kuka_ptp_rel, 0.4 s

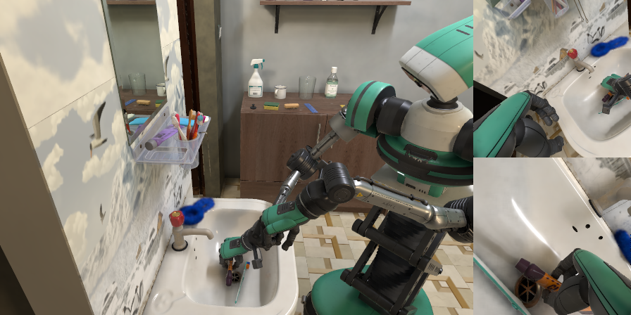R joints 39 29 -42 69 -1 -75 73, 573 -337 641, -10 -16 -98, 71 -70 4, 2, tips 16 34 124, 16 57 125, 7 45 63, -10 43 56, -22 42 51. L joints 84 1 -50 56 59 -75 -10, 642 -80 985, 0 -1 -100, -61 79 -1, 25, tips 15 -27 124, 23 -66 126, 6 -67 126, -10 -41 66, -21 -39 59. Torso joints 219. Camera 1052 258 1503, -57 -66 -48, -76 65 0

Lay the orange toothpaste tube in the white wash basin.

R: GRIP(10.9)
R: SET_thumb({thumb_x -0.2, thumb_y -7.2, thumb_z 0.1})
R: SET_index({index_x -1.1, index_y 8.0, index_z 0.2})
R: SET_middle({middle_x 0.1, middle_y 0.8, middle_z 1.4})
R: SET_ring({ring_x 0.3, ring_y -0.5, ring_z 1.7})
R: SET_little({little_x -0.4, little_y -0.9, little_z 0.8})
L: GRIP(25.0)
